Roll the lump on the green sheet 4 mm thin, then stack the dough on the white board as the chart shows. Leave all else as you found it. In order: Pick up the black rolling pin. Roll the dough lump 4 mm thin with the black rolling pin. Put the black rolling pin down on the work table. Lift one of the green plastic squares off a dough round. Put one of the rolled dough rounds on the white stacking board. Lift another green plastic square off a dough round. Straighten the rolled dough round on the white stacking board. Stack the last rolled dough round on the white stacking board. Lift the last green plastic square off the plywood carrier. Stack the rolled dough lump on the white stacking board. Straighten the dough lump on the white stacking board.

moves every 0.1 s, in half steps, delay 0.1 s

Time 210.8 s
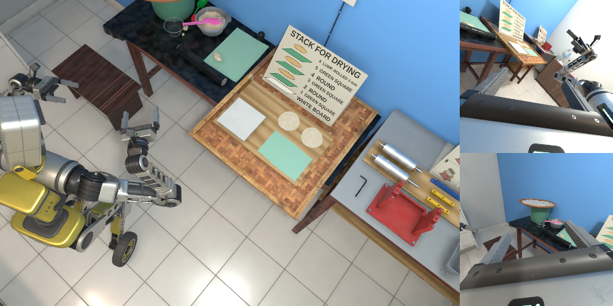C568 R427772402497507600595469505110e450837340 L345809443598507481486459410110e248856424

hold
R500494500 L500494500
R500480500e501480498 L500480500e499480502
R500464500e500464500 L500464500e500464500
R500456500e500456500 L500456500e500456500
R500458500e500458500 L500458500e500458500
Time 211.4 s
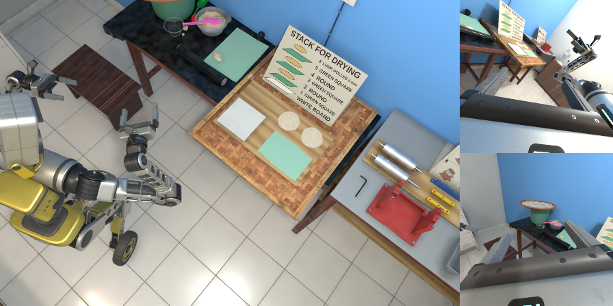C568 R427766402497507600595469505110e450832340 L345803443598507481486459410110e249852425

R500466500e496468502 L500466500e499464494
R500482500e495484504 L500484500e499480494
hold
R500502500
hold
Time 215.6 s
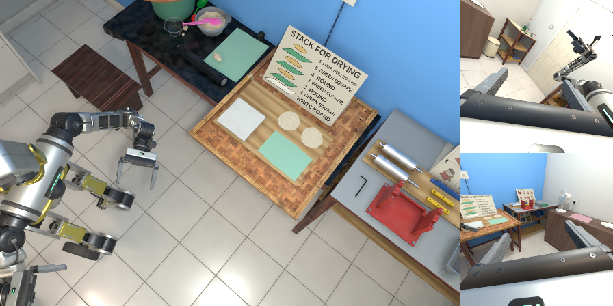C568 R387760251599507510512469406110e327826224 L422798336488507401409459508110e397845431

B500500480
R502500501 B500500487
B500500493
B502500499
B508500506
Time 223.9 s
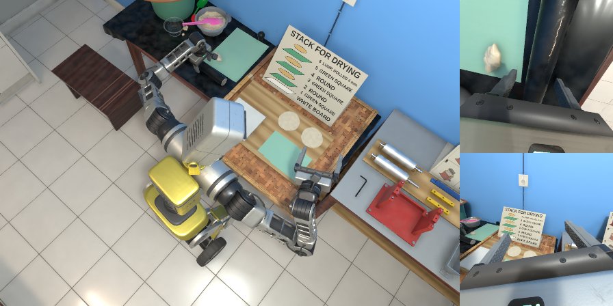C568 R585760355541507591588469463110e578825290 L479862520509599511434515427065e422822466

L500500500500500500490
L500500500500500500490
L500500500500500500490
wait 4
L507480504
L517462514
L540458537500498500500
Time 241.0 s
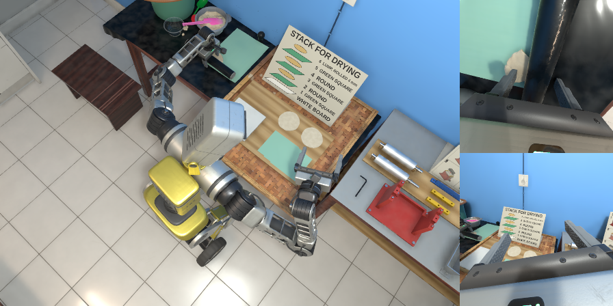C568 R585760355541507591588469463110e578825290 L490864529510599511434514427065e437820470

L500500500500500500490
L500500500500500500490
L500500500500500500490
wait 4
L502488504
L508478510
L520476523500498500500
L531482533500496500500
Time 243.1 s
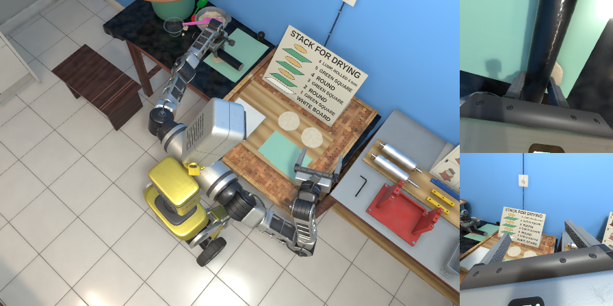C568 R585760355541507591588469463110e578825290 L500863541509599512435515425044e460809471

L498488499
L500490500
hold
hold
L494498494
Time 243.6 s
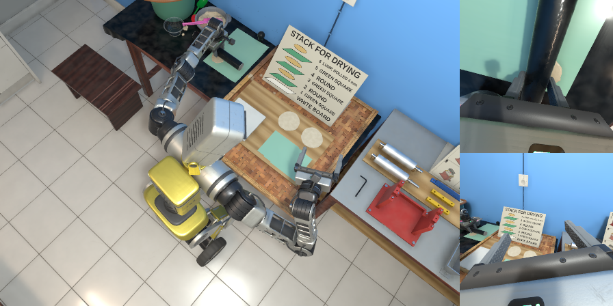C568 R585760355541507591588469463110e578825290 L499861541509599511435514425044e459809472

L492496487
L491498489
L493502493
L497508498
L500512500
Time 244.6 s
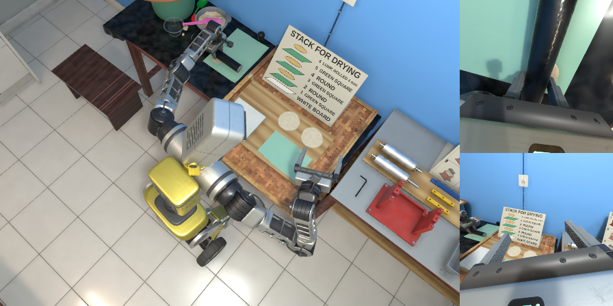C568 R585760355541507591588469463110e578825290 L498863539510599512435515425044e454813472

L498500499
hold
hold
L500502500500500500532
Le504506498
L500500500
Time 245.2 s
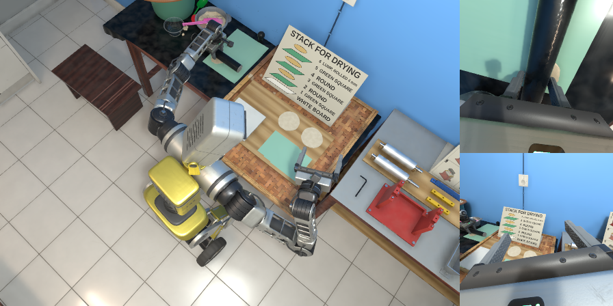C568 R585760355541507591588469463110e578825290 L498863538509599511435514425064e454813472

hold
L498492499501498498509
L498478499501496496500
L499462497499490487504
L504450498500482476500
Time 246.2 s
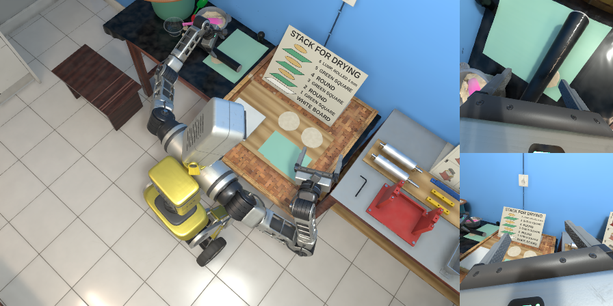C568 R585760355541507591588469463110e578825290 L500848538541589518468533411096e438818471

L512482511500462447500
L511486512500462450500
L511492512500462450500
L510502510501462448500
L506510509501462448500
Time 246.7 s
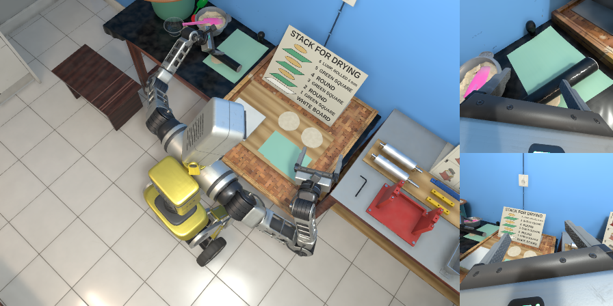C568 R585760355541507591588469463110e578825290 L503843541569561539520536409100e427832463

L502516511500462447500e508570442
L502516511500462447500e524570439
L502518511501464452500e535564441
L500518510501468455500
L500522507500474464500
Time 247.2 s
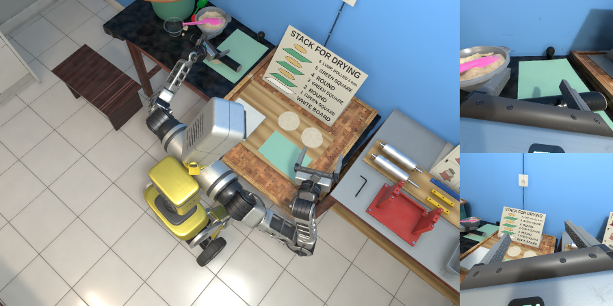C568 R585760355541507591588469463110e578825290 L504847544571526565564514424100e430850447

L499526504500484478500
L502524504501492491500
L502522504501494496500
L502512501
L500506500
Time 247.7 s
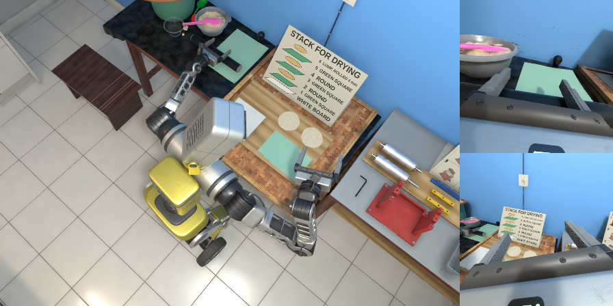C568 R585760355541507591588469463110e578825290 L504853546565512575576501435100e436856440

L500504500
hold
hold
L487504484502500497500
L474504468506500494500
L468506462505502496500
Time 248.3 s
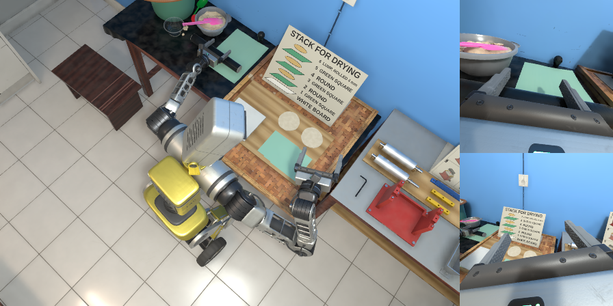C568 R585760355541507591588469463110e578825290 L503853545564510576576500435100e435857439

L474508468
L494510491498500503500
L518512520493500507500
L539516543488500511500
L546520553487500513500
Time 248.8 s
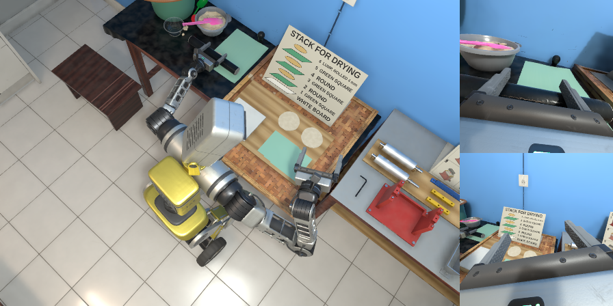C568 R585760355541507591588469463110e578825290 L499853541565509576576500435100e431858435

L540518544
L527514528
L503510499500502500500
L479504474506500494500
L459502450511500491500
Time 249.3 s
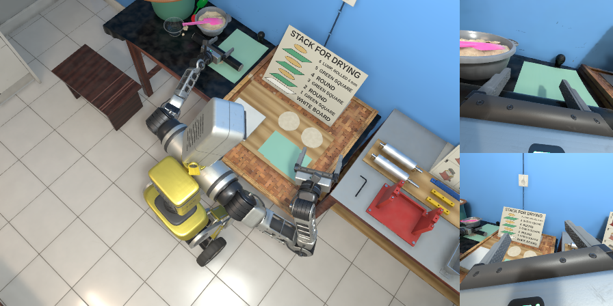C568 R585760355541507591588469463110e578825290 L507854549564516575576501435100e440854444

L451502440512500489500
L457506446507502493500
L471510464
L498510496497500505500
L520510523493500507500
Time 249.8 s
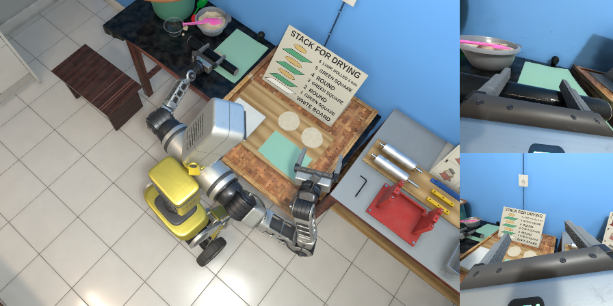C568 R585760355541507591588469463110e578825290 L496853537565505576576500435100e426859432

L531508536493500507500
L529506532
L519506518
L508506506
L502506501499502502500
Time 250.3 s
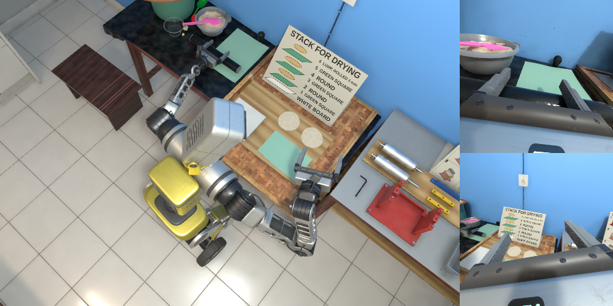C568 R585760355541507591588469463110e578825290 L502853544564510576576500435100e435857438

hold
hold
L516512516494500506500
L531518536490500508500
L537518542492500509500
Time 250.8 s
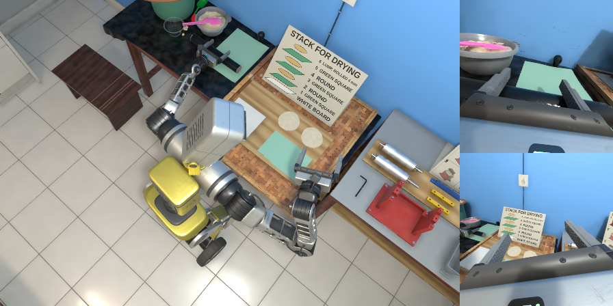C568 R585760355541507591588469463110e578825290 L503853545564512575576500435100e436856440

L529516532
L505512503500500500500
L479506471503500495500
L457502446510500490500
L446502434512502489500
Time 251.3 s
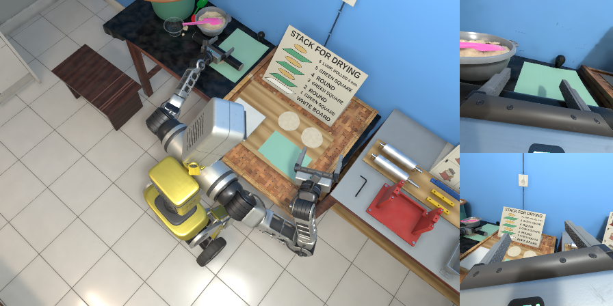C568 R585760355541507591588469463110e578825290 L506854549564514576576500435100e440854443

L451506440509502494500
L468510459
L497510493496500502500
L522512525493500507500
L533510537493500507500
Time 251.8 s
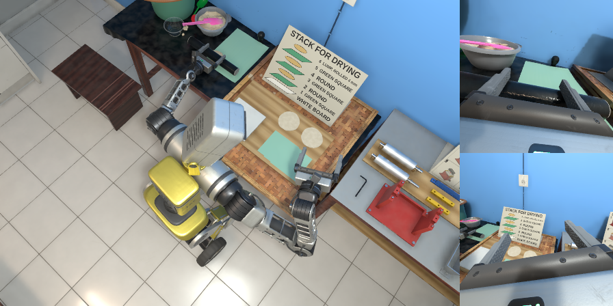C568 R585760355541507591588469463110e578825290 L497853538565506576576500435100e428859433

L532506534494502506500
L520506521
L507506507
hold
hold
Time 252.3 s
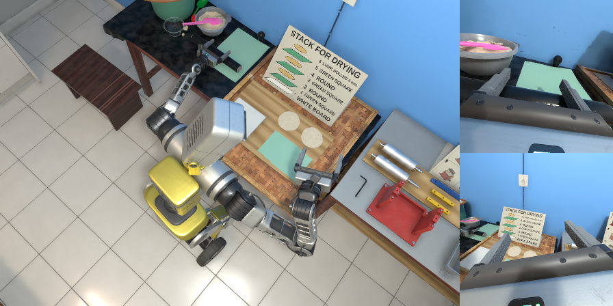C568 R585760355541507591588469463110e578825290 L503853545565511575576500435100e435856440

L516510516494500506500
L530516535492500509500
L535516541493500507500
L531516536494500506500
L514512515498500503500
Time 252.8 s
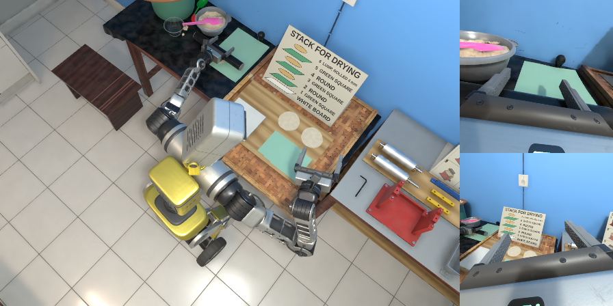C568 R585760355541507591588469463110e578825290 L509854552564517575576500435100e441853445

L492506490501500498500
L477502470506500494500
L468500462508500491500
L466502458508500491500
L468504459506502494500e456518461
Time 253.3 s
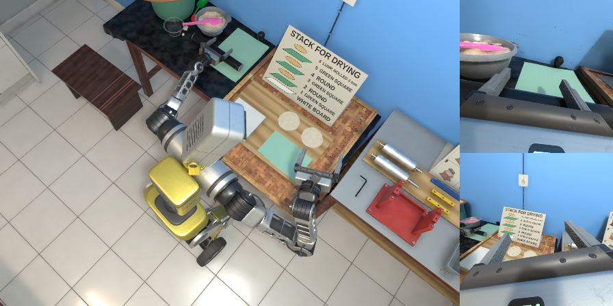C568 R585760355541507591588469463110e578825290 L504853547564510576576500435100e438855442

L474506468504502498500
L483506479
L494498491
L503490499499500502500
L514490515494500506500
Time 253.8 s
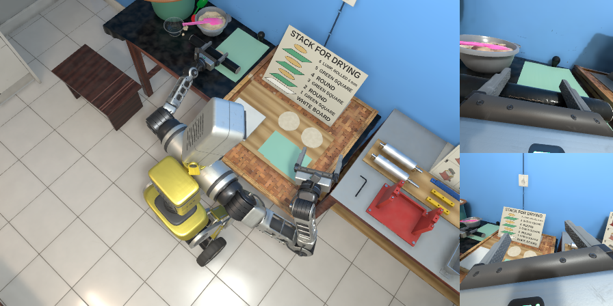C568 R585760355541507591588469463110e578825290 L500853541565507576576500435100e431858436

L523496527489500509500
L525510531488500511500
L523522527489500509500
L513522516493500507500
L504516505
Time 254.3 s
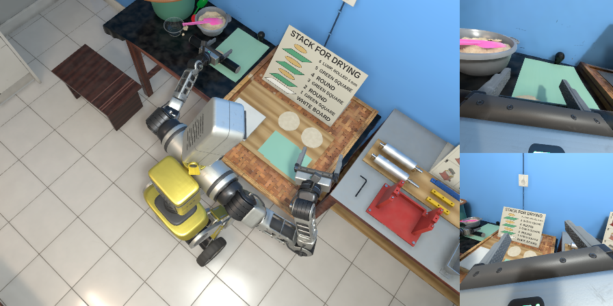C568 R585760355541507591588469463110e578825290 L505855548564519574576500435100e440855441

L498510496500500500500
L492506490501500498500
L483504479505500496500
L474502468506500494500
L466502460509500494500
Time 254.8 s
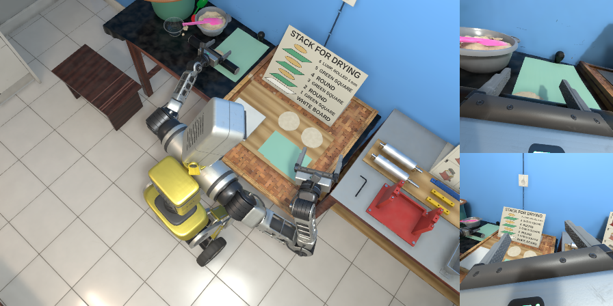C568 R585760355541507591588469463110e578825290 L503855545564517575576500435100e439856440

L461502454510500492500
L459504450510500492500
L459504450510500492500
L462504453509502494500
L463506455505502496500
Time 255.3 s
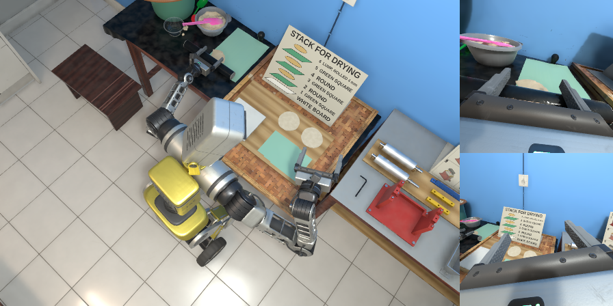C568 R585760355541507591588469463110e578825290 L492854533565505576576500435100e426860428

L466506460503500499500
L472506467
L481506478
L488506485
L496502492
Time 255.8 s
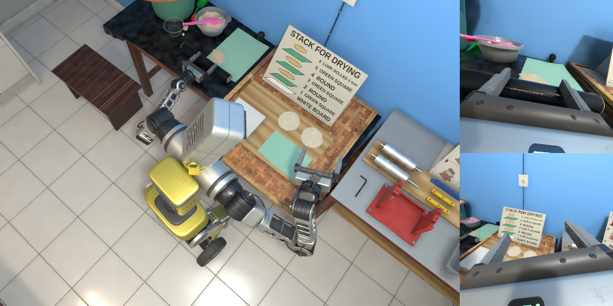C568 R585760355541507591588469463110e578825290 L485854524565502576576500435100e415859420

L498496496
L500480500
L500464500
L504472501495500504500
L505488503490498508500
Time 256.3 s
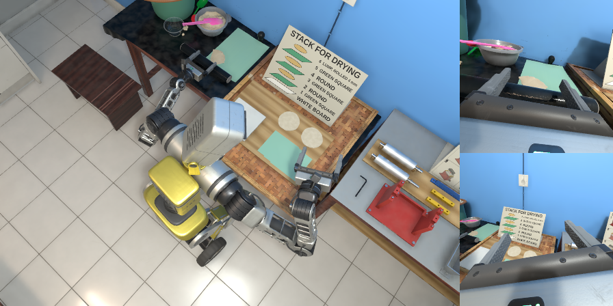C568 R585760355541507591588469463110e578825290 L485849523565504576576501435100e417861418

L508498506482494512500
L510500507477492516500
L512498508476492518500
L509498508476494518500
L510498507476494518500
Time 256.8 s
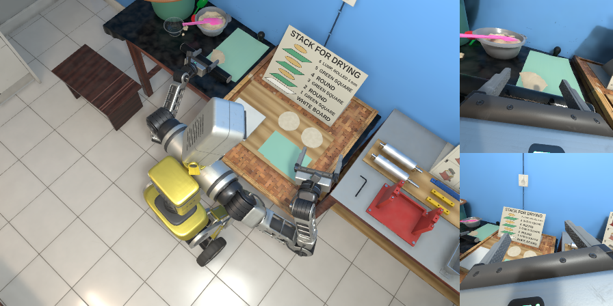C568 R585760355541507591588469463110e578825290 L488848525559526577580499439100e431864421

L510498507476492518500
L511498505476492518500
L509498504476494518500
L507498504480494515500
L505498503486496510500
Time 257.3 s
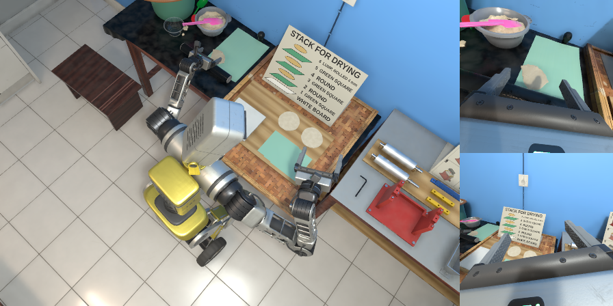C568 R585760355541507591588469463110e578825290 L490847527547552571584500445100e439860432

L503498502494498506500
hold
hold
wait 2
R499502504498498499500
R499506512496494499500
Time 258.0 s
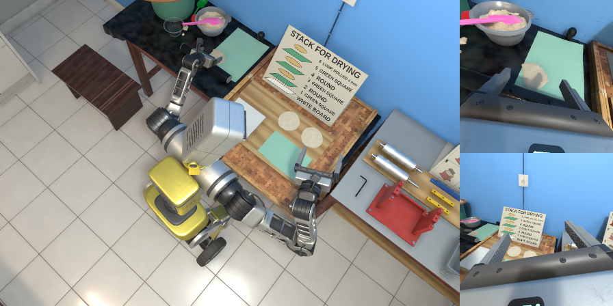C568 R585760355541507591588469463110e578825290 L490847527544557570584500446100e441858436

R498510521493490500500
R497514529490488500500e506498506
R497520537488484499500e507498512
R495524543487480501500e507500512
R491530549486476500500
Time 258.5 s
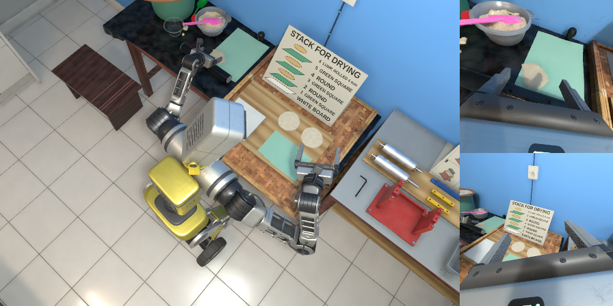C568 R585765363530515594591466477110e579825291 L490847527544557570584500446100e441858436

R490534554484472499500
R487542559483470500500
R486548560482470502500
R482552563482468502500e509496516
R479558563483466503500e507494514
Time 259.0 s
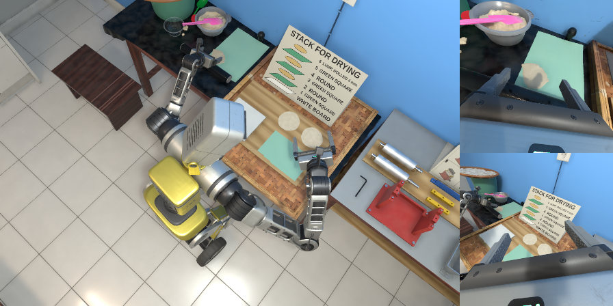C568 R581776379503531595594466508110e581824294 L490847527544557570584500446100e441858436

R479564560483468503500e507496514
R477570559483468503500e507494514
R475574555484468506500e507494514
R474578550484470506500e507494512
R474582545484472506500e507494512
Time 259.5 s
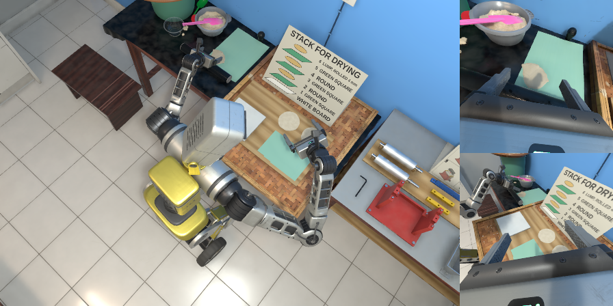C568 R575795395473545585587474542110e583822299 L490847527544557570584500446100e441858436

R475584541486474507500e505494513
R475586534486476507500e505494511
R478586526487478505500e505494511
R479584520488482507500e505494511
R481582514488484507500e504494508
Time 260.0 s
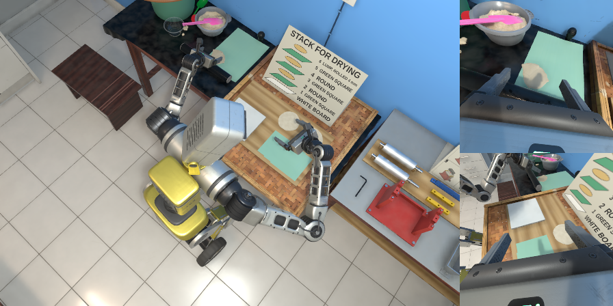C568 R568818405451554569575486564110e585820303 L490847527544557570584500446100e441858436

R484578509489486505500e504494508
R487572505491490503500e503496509
R489566502491492503500e503496507
R491558499492492502500e504494505
R493550496493494503500e502496504
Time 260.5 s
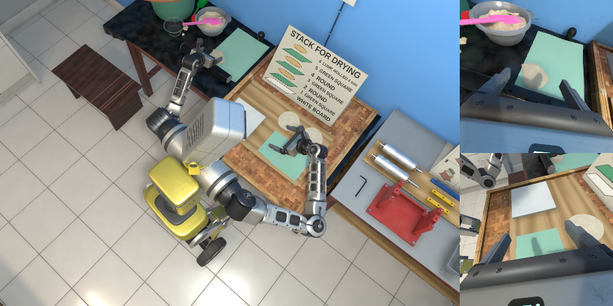C568 R564838407442557558568496573110e586819305 L491847527544557570584500446100e441858436

R496540495494496501500e501498503
R498530496494496501500e501498503
R498520499e502498504
R498510499
hold
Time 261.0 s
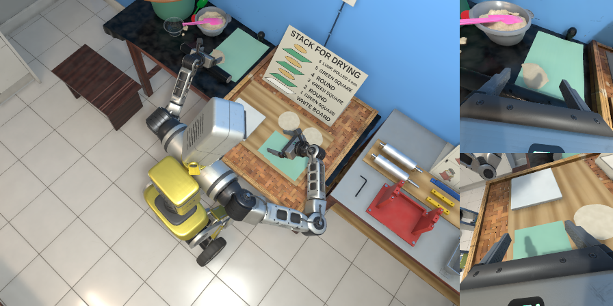C568 R563847406439559553565500576110e586819306 L491847527544557570584500446100e441858436

hold
hold
R494516506
R487532508
R485538512
R486534510
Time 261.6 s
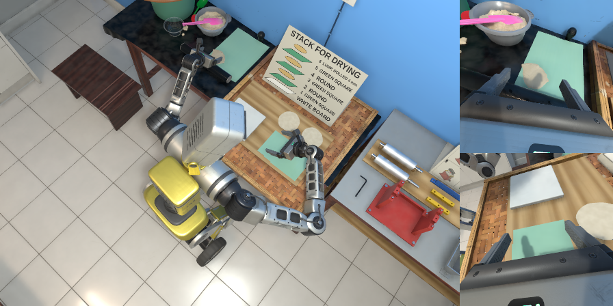C568 R561851407439559553565500576110e586820306 L491847527544557570584500446100e441859436

R490530508
R494526506
R496518502
R500510500
R500504500
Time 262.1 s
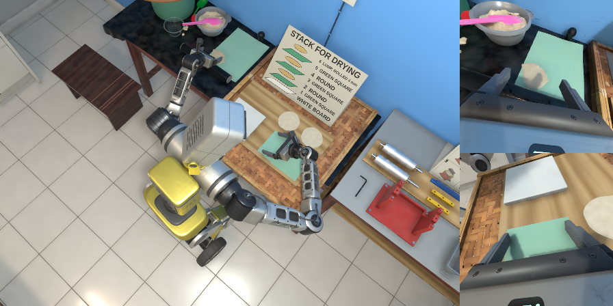C568 R559859409439559553565500576110e584824308 L491847527544557570584500446100e441859436

R500504500498500499497
R500504500498500499496
hold
hold
hold
R500504500500500500490
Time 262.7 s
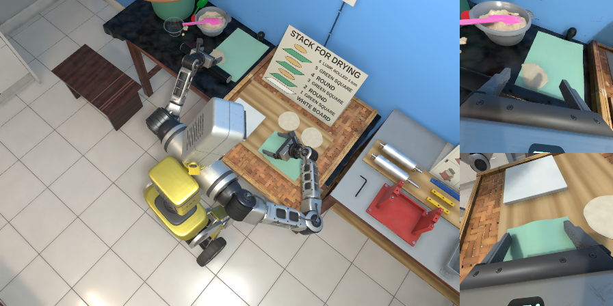C568 R559859409439559553566500576106e584824308 L490847527544557570584500446100e441859436

R500504500500500500490
R500504500500500500490
R500504500498500499490
R500504500498500499490
R500504500500500500490
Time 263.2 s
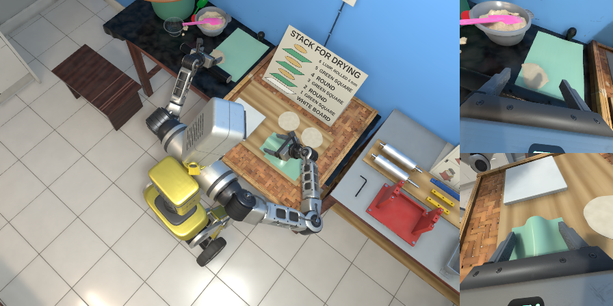C568 R559859409439559553566500576086e584824308 L490847527544557570584500446100e441859436

R500504500500500500490
R501504498498500499490
R501504498498500499490
R500504500500500500490
R500504500500500500490
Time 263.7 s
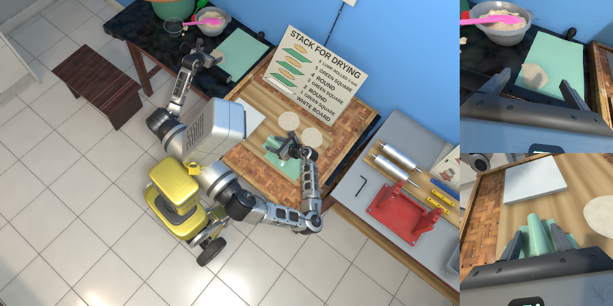C568 R559859409439559553565500576057e584824308 L490847527544557570584500446100e441859436

R500504500498500499490
R500504500498500499490
R500504500500500500490
R501504498500500500490
R501504498498500499490
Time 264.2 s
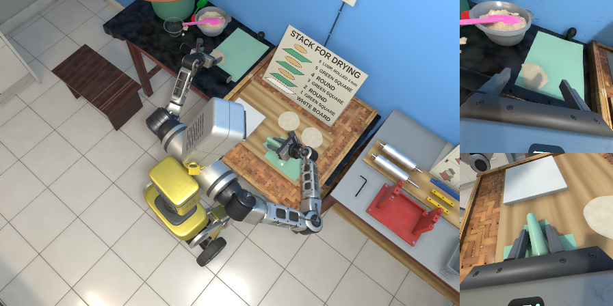C568 R559859409439559553565500576037e584824308 L490847527544557570584500446100e441859436

R500504500498500499495
hold
R500504500500500500497
hold
R500500500
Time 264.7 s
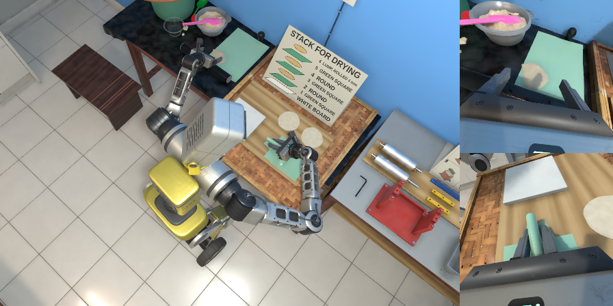C568 R559859409439559553565500576022e584824308 L490847527544557570584500446100e441859436

R498490499
R500474500
R500458500
R500448500500500500503
R501442498
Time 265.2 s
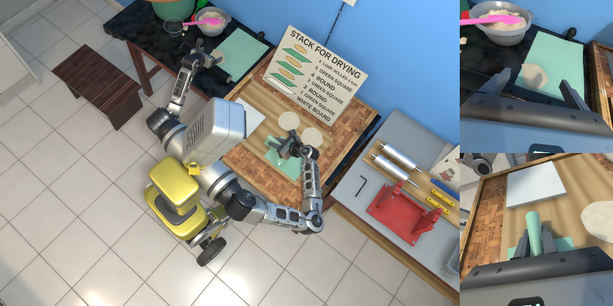C568 R559853409439559553566500576022e585822308 L491847527544557570584500446100e441859436

R500444500500500500497
R500452500
R500468500
hold
hold
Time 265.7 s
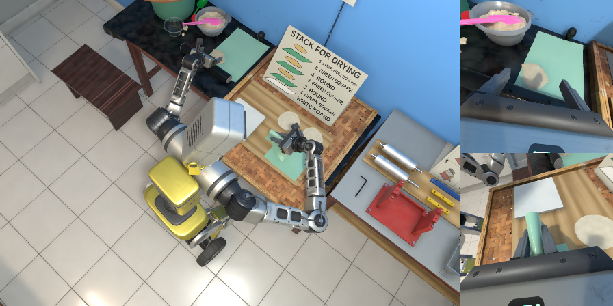C568 R559840409439559553566500575022e587817308 L490847527544557570584500446100e441859436

hold
R500500500500500500503
hold
R500500500500500500497
hold
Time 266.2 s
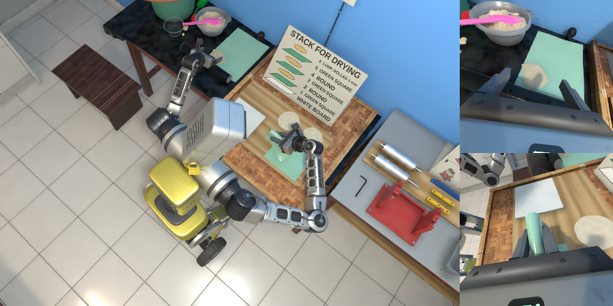C568 R559840409439559553566500575025e587817308 L491847527544557570584500446100e441859436

hold
hold
R483498515
R463496533
R445492552502500501503
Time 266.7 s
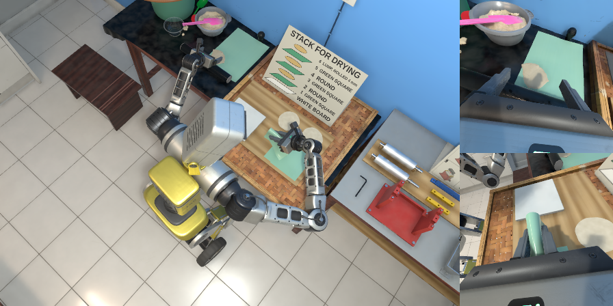C568 R556840411439559553566500576022e587817310 L491847527544557570584500446100e441859436

R430490564
R423490571502500501497e498500578
R423490571
R424488569502502501500
R424492569
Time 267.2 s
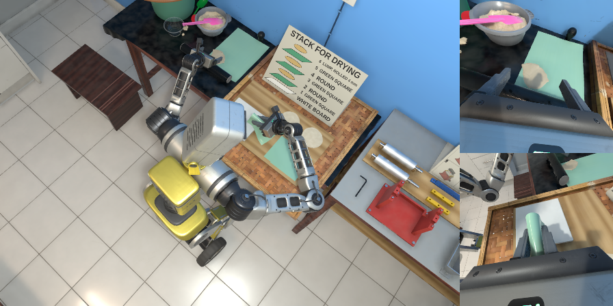C568 R537837429438558553565500576022e587818328 L491847527544557570584501446100e441858436

R427502569502500501500
R432514565
R445536550502500501500
R461552536
R479558520
